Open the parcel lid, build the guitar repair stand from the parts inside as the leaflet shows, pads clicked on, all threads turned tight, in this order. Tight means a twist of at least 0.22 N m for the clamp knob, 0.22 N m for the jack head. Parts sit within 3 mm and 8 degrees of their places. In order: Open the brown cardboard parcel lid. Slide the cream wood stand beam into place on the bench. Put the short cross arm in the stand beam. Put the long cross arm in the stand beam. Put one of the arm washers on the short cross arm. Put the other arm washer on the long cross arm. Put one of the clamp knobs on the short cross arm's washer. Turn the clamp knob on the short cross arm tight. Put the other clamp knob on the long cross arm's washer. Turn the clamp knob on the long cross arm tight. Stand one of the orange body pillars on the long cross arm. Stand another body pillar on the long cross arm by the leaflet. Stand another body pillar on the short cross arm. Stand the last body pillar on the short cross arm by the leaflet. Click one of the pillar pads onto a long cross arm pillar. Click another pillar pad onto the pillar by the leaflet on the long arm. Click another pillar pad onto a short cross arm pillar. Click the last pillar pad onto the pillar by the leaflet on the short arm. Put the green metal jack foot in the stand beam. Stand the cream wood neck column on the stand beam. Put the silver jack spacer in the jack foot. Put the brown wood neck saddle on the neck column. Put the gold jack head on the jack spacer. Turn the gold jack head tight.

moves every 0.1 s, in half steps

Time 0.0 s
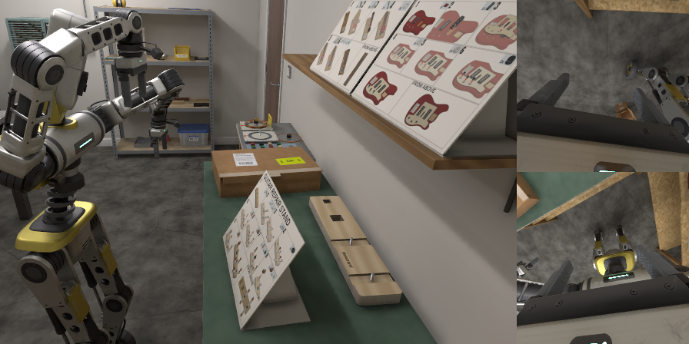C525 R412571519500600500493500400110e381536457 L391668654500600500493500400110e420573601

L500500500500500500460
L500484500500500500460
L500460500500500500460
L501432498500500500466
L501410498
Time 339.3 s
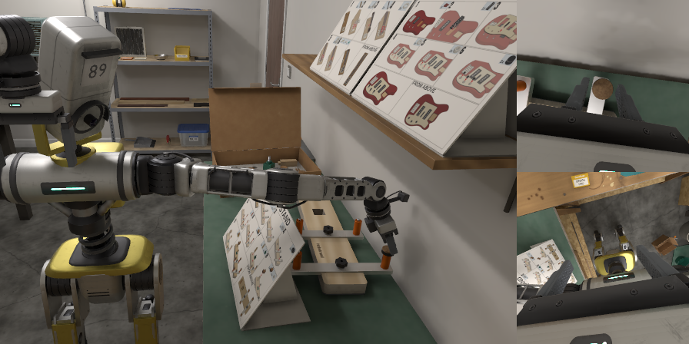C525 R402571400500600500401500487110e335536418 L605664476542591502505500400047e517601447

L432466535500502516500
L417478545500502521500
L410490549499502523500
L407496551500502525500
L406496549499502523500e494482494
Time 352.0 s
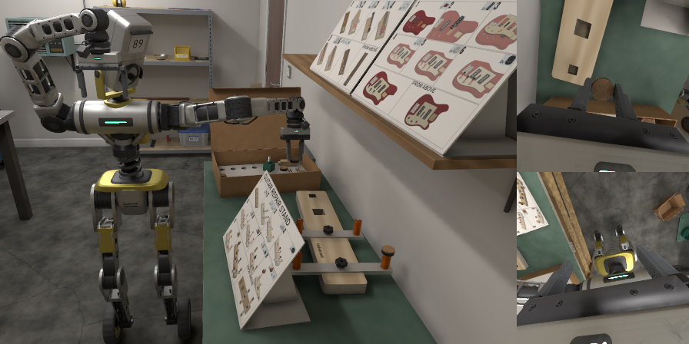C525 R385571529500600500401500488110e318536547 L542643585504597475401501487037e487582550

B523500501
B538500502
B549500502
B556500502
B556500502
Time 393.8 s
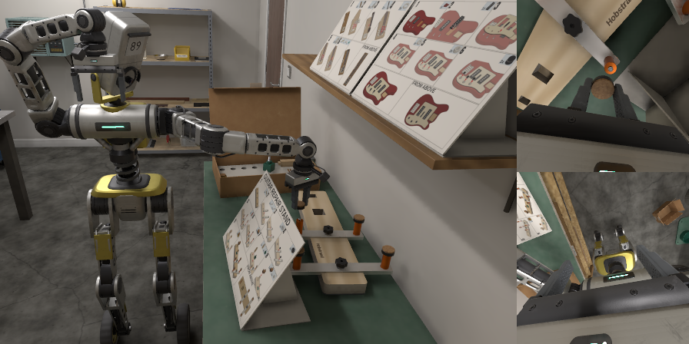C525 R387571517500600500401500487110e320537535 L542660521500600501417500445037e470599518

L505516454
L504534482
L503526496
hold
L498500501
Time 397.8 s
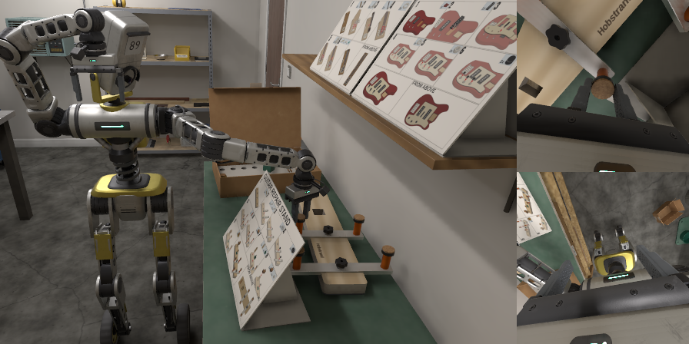C525 R386571518500600500401500487110e320536535 L542669518501600500416500446037e471604518

hold
L504504498500500500500
L502504499
hold
L499504503500500500500
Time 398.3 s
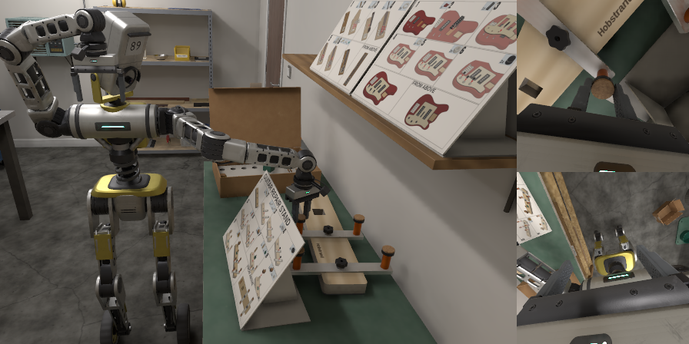C525 R387571517500600500401500487110e320536535 L542669517501600499416500446037e471604518

hold
hold
L500500500500500500500
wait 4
L500500500500500500510
L500500500500500500509
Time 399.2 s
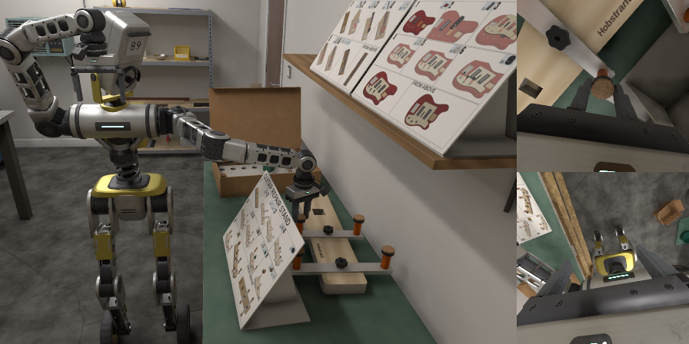C525 R387571517500600500401500487110e320536535 L542669518501600499416500446047e471604518

hold
hold
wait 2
L499478507501500502500
L496456523503500501508
L492458557500496500500
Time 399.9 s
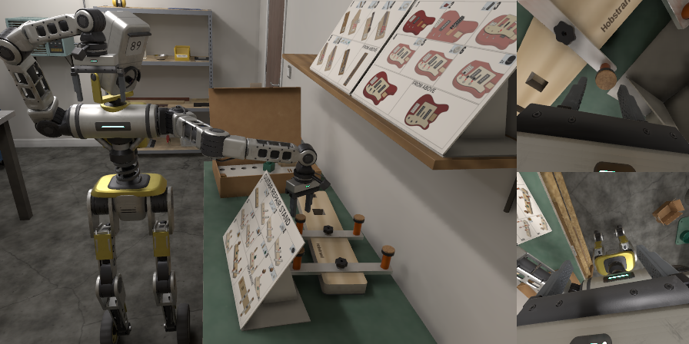C525 R387571517500600500401500487110e320536535 L542664521500600500416500445054e470602518

L488476586500492500500
L486490603501490502500e505482504
L486498608501490502500
L487500610500490500500
L488502611502490499500
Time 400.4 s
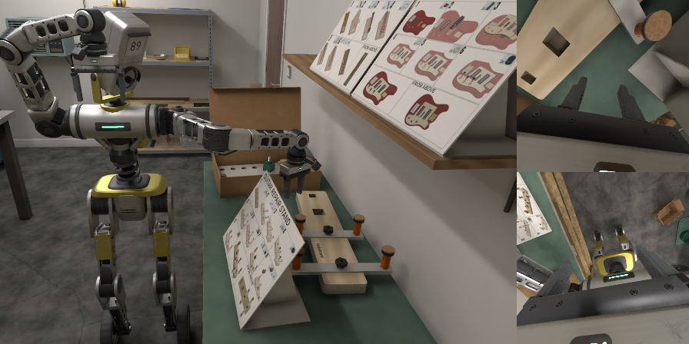C525 R387571517500600500401500487110e320537535 L538661549500600499422500438054e472598519

L488502611503490501500
L487502610501490502500
L484502609500490500500e538492532
L485500611502490499500
L487500610502490499500
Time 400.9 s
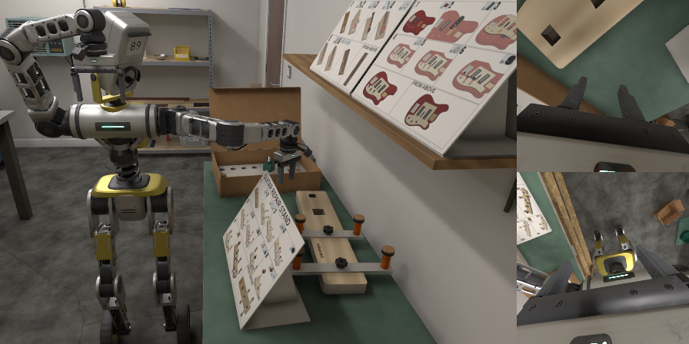C525 R387571517500600500401500487110e320536535 L533662580500600500428500431054e481597527

L487502610500490500500
L487502610501490502500
L487500610501492502500
L486500608500492500500
L486502608502490499500
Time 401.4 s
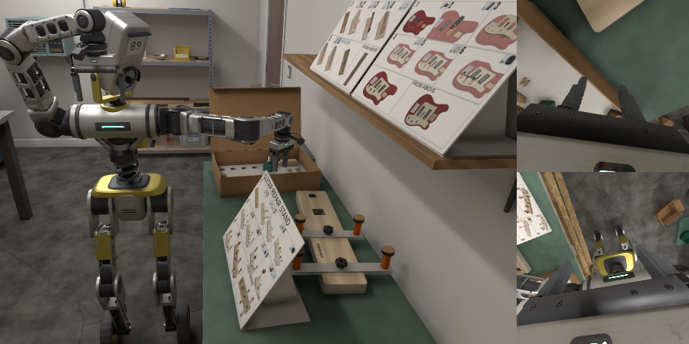C525 R387571517500600500401500487110e320536535 L529662609500600500434500425054e494598544

L487502610502490499500
L487500610500490500500
L487500610500490500500
L487502610502490499500
L486502608502490499500
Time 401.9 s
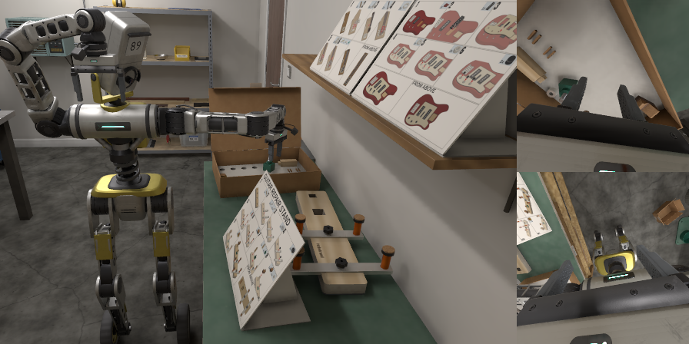C525 R387571517500600500401500487110e320536535 L525662639500600501442500419054e503601568

L487500601500490500500
L490500583500492500500
L492500561
L495500532502498499500
L499500510
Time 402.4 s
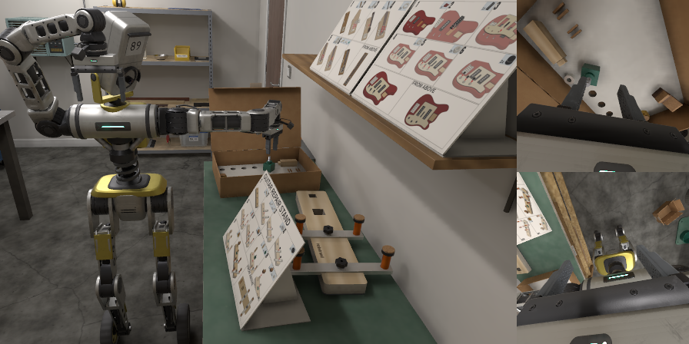C525 R387571517500600500401500487110e320536535 L522663656500600500446500416054e504603586

hold
hold
hold
hold
B496500500
B485500500
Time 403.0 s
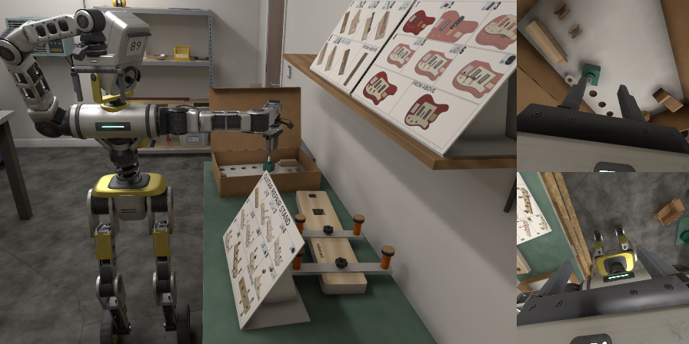C525 R387571518500600500401500487110e320536536 L522662656500600501446501416054e504603586

B475500501
B473500501
B482500500
hold
hold
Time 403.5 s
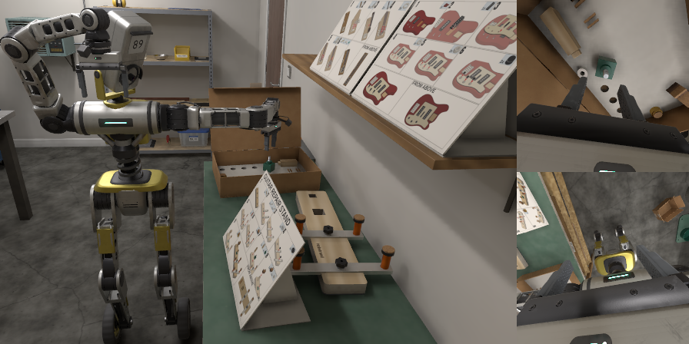C525 R386571528500600500401500487110e319536546 L521663666500600501446500416054e502603596

hold
hold
hold
hold
L501514497
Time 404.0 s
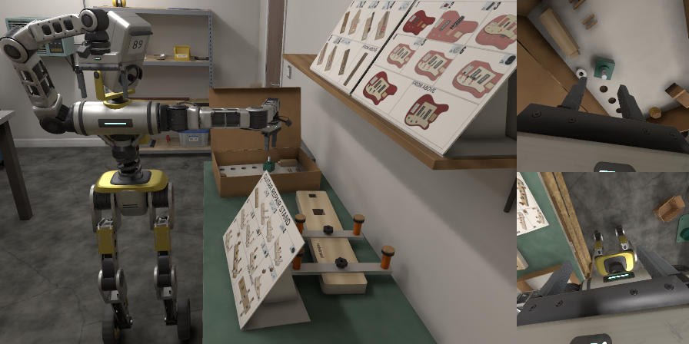C525 R386571527500600500401500487110e319536545 L521663666500600501446501416054e502603596

L500526496
L500530496
L500524496
L499514498499500498500
hold
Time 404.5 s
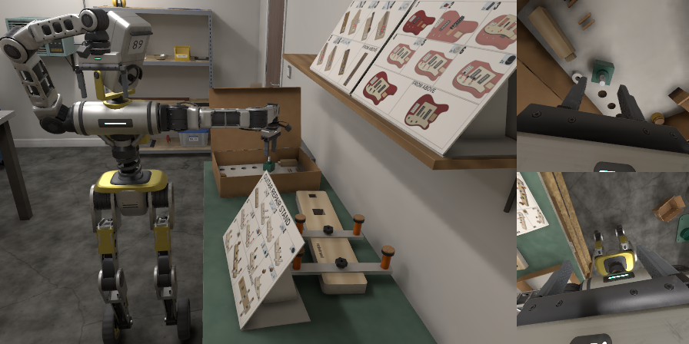C525 R386571527500600500401500487110e319536545 L521669665500600500446500416054e502603596

hold
L500500500
L500504500
L501526502
L501548502499500503500
L500556500
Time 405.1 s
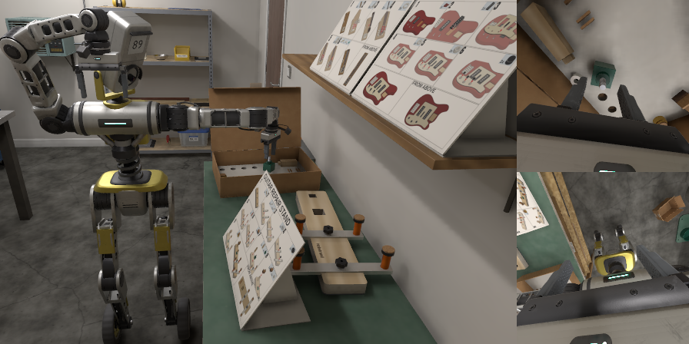C525 R386571527500600500401500487110e319536545 L521674665500600500446500416054e502604597

L500552500
L500540500
L500526500
L498514501
hold
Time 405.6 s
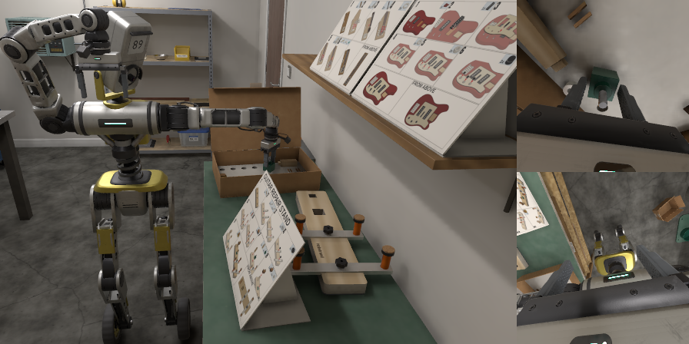C525 R386571527500600500401500487110e319536545 L521684665499600500446499416054e502605600

L500500500
hold
L502500499500500500460
L500500500500500500460
L500500500500500500460
L500500500500500500490
L500500500500500500490
L500500500500500500490
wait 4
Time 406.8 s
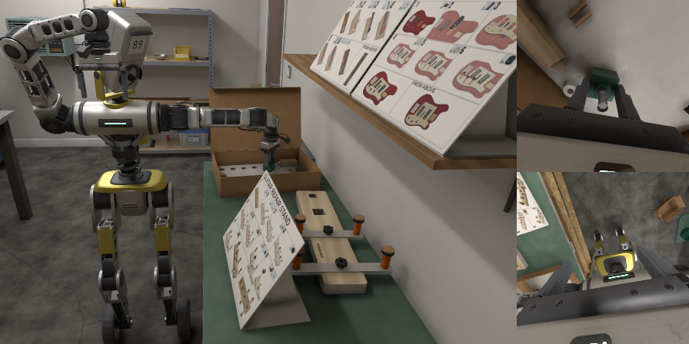C525 R386571527500600500401500487110e319536545 L521684665499600500446499416043e502605600

L498474501
L499444498
L502416492
L508406477
L520422448500492500500
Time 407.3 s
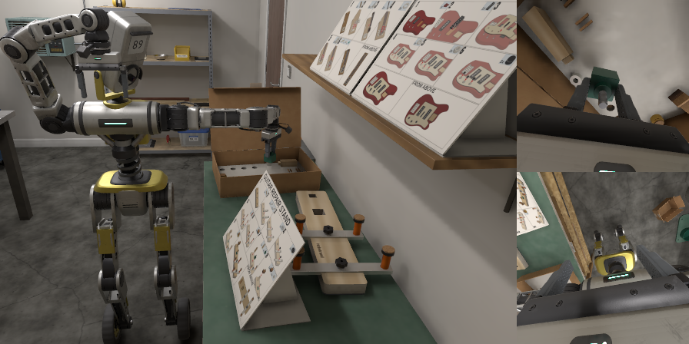C525 R386571527500600500401500487110e319536545 L522668663499600500446500416043e503603594

L532446421500484500500
L537468405500482500500
L537482400500484500500
L538488399500484500500
L539488401500484500500
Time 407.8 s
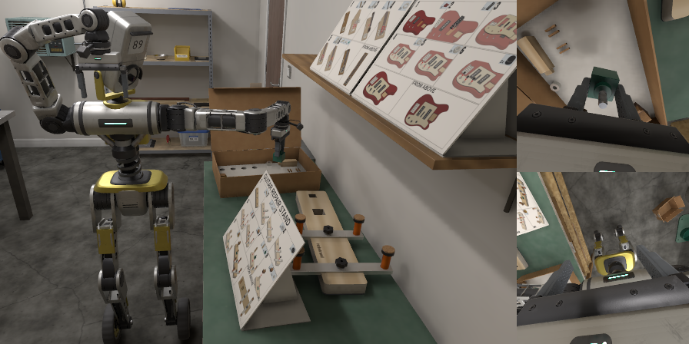C525 R386571527500600500401500487110e319536545 L532659638500600500459500409043e501600573

L541488400498484501500
L540486398498484501500
L538486399500482500500
L538486399499482498500
L539486401499484498500
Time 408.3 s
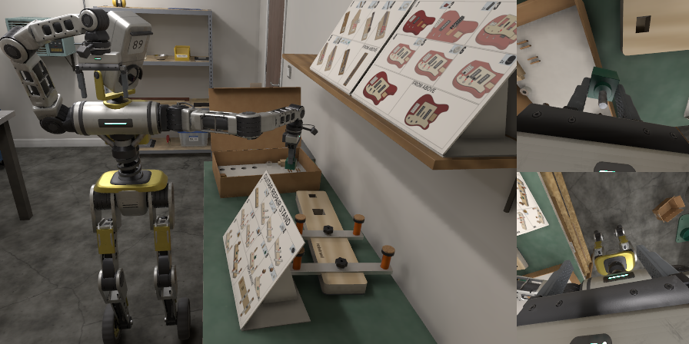C525 R386571527500600500401500487110e319536545 L543656611500600500474500403043e495599558

L541486400500484500500
L540486398500484500500
L538486399499484498500
L539486401499484498500
L539488401500482500500
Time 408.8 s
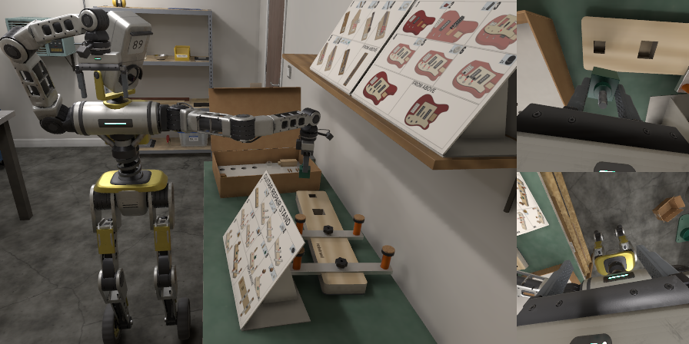C525 R386571527500600500401500487110e319536545 L555653584500600500489500401043e491599550

L539488401500482500500
L539492401499484498500
L535518410499484498500
L530548426499486498500
L519576455e514534517
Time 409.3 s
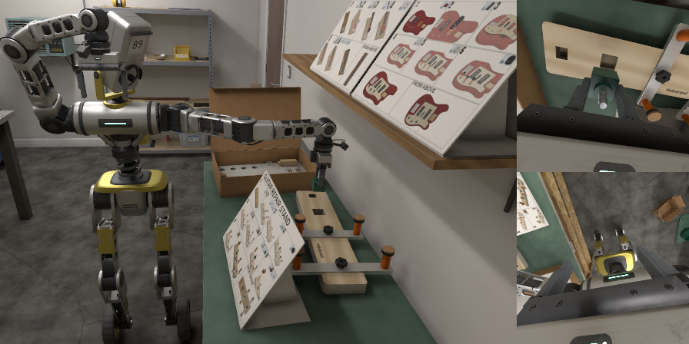C525 R386571527500600500401500487110e319536545 L565656559500600501503501400043e493602553

L509590484e510540515
L502580499
L499558503
L500530500
L500508500
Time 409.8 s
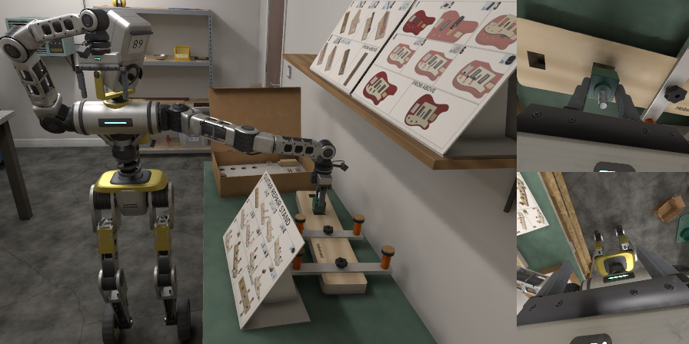C525 R386571527500600500401500487110e319536545 L566674557501600500504500400043e494611555

hold
hold
L500498500
L501502502500498500500
L502508504
L503510505
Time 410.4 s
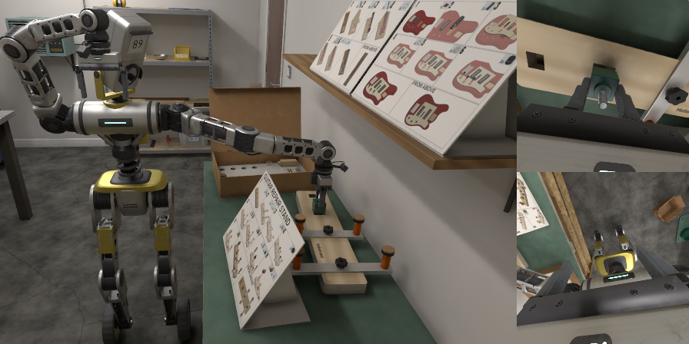C525 R386571527500600500401500487110e319536545 L566675557501600500505500400043e494612556

L502508504
L501508502
L500506500
L501502502
L500500500
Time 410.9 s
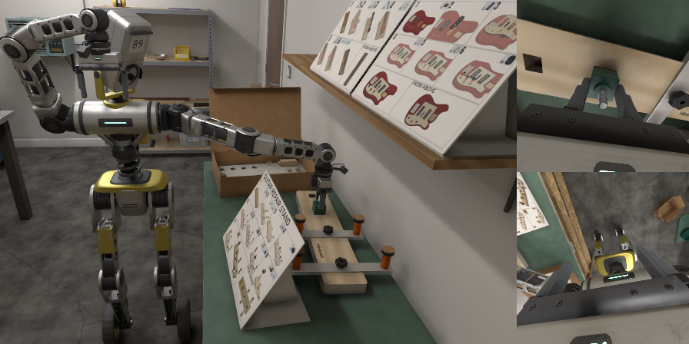C525 R386571527500600500401500487110e319536545 L566678558501600500505500400043e494613557

L498500501
L497500499
L499500498
hold
L502500499
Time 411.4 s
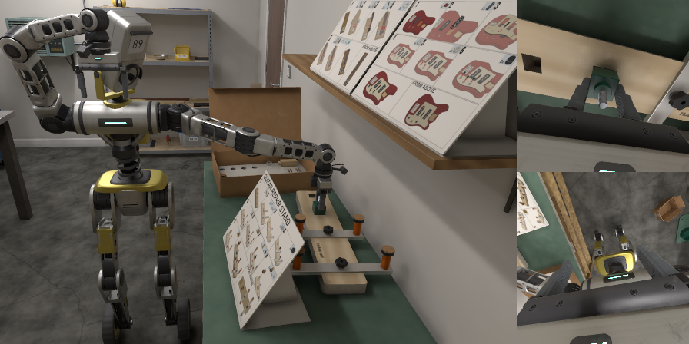C525 R386571527500600500401500487110e319536545 L566678557501600500505500400043e494613557

L500500500
L498502501
L498504501
L500508500
L500510500
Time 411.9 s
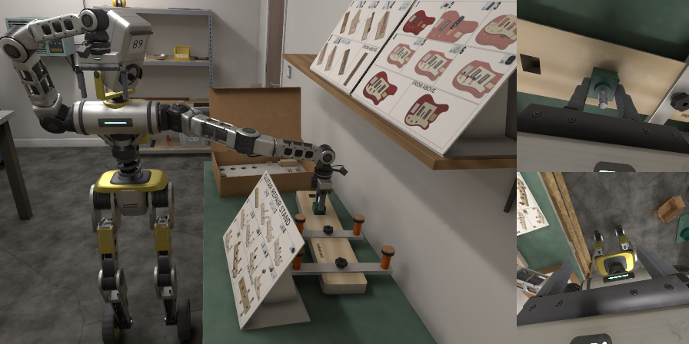C525 R386571527500600500401500487110e319536545 L566680558501600500505500400043e494614558

L500510500
L500508500
L500508500
L500510500
L500510500
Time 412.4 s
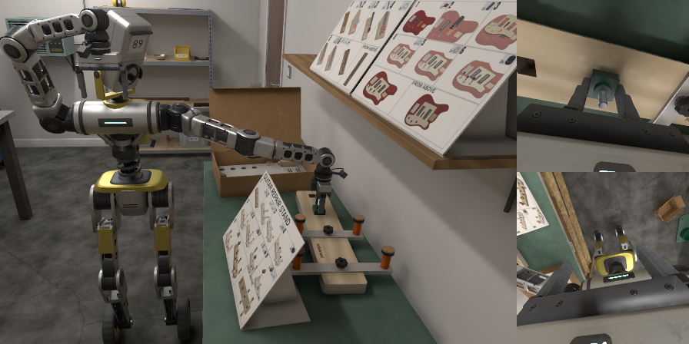C525 R386571527500600500401500487110e319536545 L566683558501600500505500400043e495616559

L500510500
L498510501
L498508501
hold
hold
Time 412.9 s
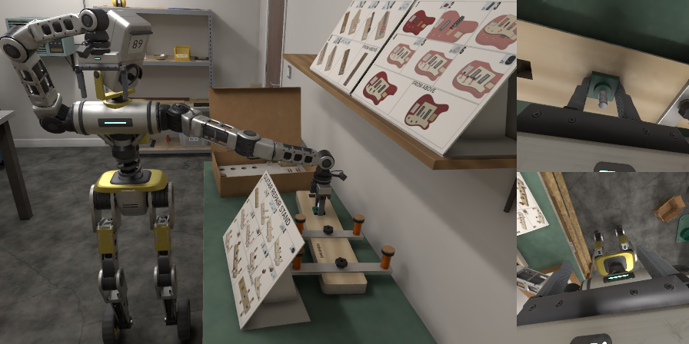C525 R386571527500600500401500487110e319536545 L566685558501600500505500400043e495617560

L500500500500500500500
hold
hold
hold
L500498500
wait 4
L500500500500500500510
L500500500500500500509
hold
hold
hold
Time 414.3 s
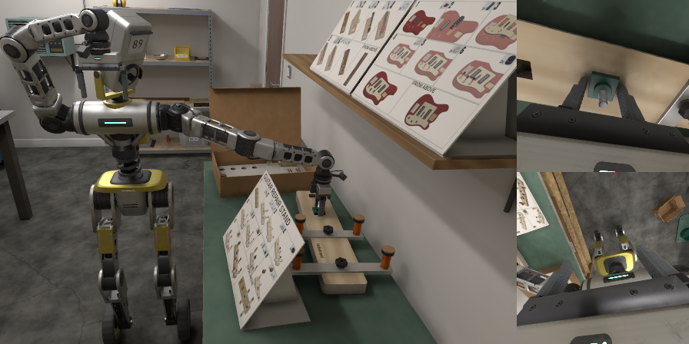C525 R386571527500600500401500487110e319536545 L566685558501600500505500400052e495617560

hold
L500474500
L500444500501500502500
L496416502
L495404507500498500500
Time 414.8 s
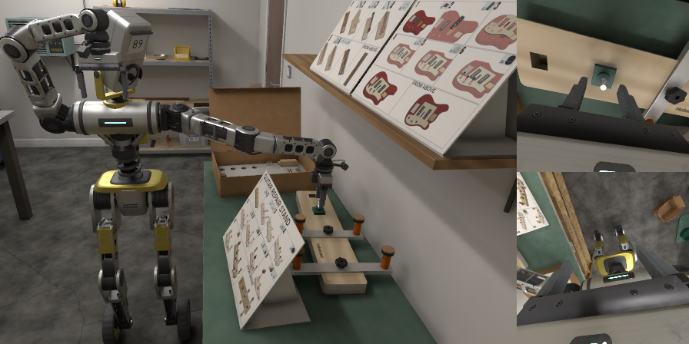C525 R386571527500600500401500487110e319536545 L566671558500600500505500400052e494612557

L485418526500488500500
L475446550501478502460e481466469
L466480571501470502460
L460504581501468502460
L463512570501472502478
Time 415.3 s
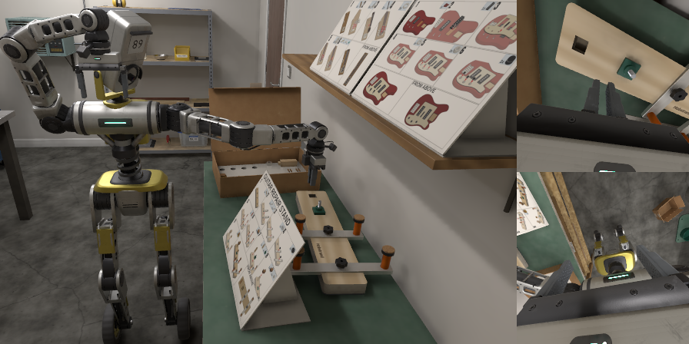C525 R386571527500600500401500487110e319536545 L558662574500600500528500404012e490605549

L473512551500478500500
L486508528500488500500
hold
hold
hold
hold
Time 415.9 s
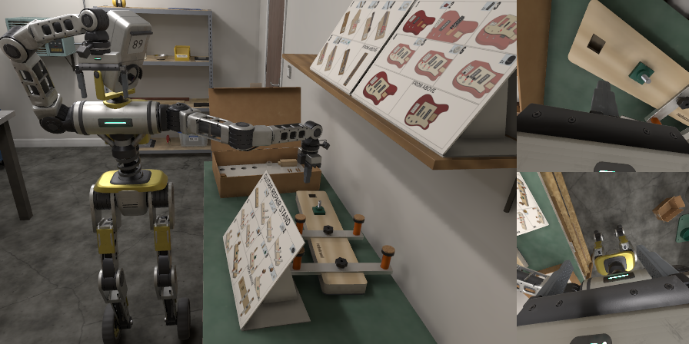C525 R386571527500600500401500487110e319536545 L555664579500600500535500406000e490606548

hold
B496500500
B484500500
B468500499
B455500499
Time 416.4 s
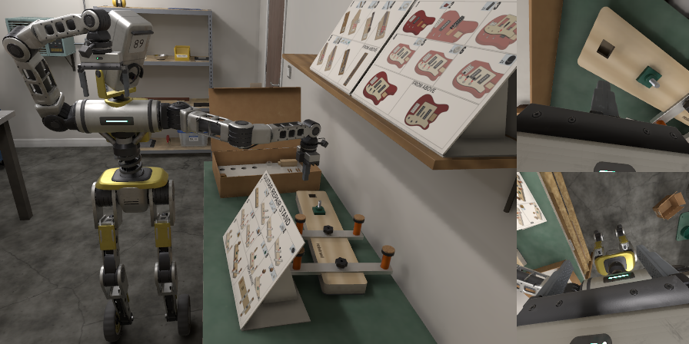C525 R385571536500600500401500487110e318536552 L554664587499600500535501406000e489606555

B449500499
B451500499
B460500499
B474500500
hold
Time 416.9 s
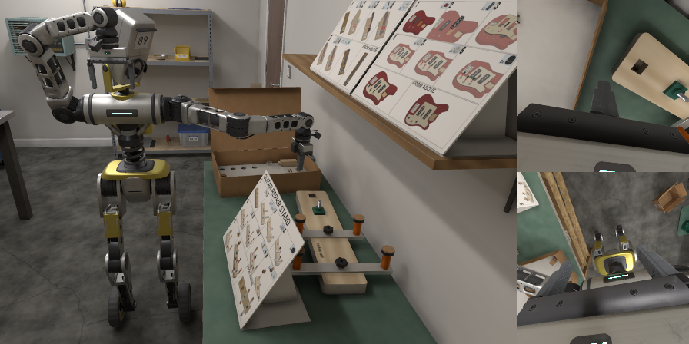C525 R382571558500600500401500487110e315536575 L551663609500600500535500406000e486606578

hold
hold
hold
hold
hold
